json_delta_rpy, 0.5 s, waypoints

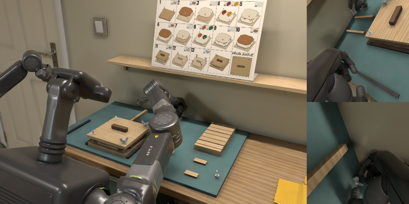R 804 -60 16, 9 -52 -85, 98 18 0, 16, tips 17 25 106, 18 69 107, 6 44 74, -10 41 66, -22 40 59. L 495 309 130, 0 0 -100, -82 57 0, 16, tips 17 -25 107, 17 -68 108, 6 -44 74, -10 -40 66, -21 -39 59. Base. Camera -238 -512 578, 80 46 -39, 49 -87 -1

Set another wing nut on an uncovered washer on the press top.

{"right": {"position": {"x": 0.0, "y": 0.0, "z": -6.0}, "rotation": {"roll": 0.2, "pitch": 0.1, "yaw": -0.1}, "thumb": {"thumb_x": -0.1, "thumb_y": 1.0, "thumb_z": 1.0}, "index": {"index_x": -0.2, "index_y": -1.5, "index_z": 0.9}, "middle": {"middle_x": 0.0, "middle_y": -0.3, "middle_z": -0.2}, "little": {"little_x": 0.1, "little_y": 0.0, "little_z": 0.1}}, "left": {"position": {"x": -0.7, "y": 0.5, "z": -0.3}, "thumb": {"thumb_x": 0.0, "thumb_y": -0.4, "thumb_z": 0.0}, "index": {"index_x": 0.2, "index_y": 0.6, "index_z": 0.0}, "middle": {"middle_x": 0.0, "middle_y": -0.1, "middle_z": -0.5}, "ring": {"ring_x": 0.0, "ring_y": 0.0, "ring_z": 0.1}, "little": {"little_x": 0.2, "little_y": 0.0, "little_z": -0.5}}, "base": {"forward": 0.0, "left": -0.3, "turn_left": -0.1}}
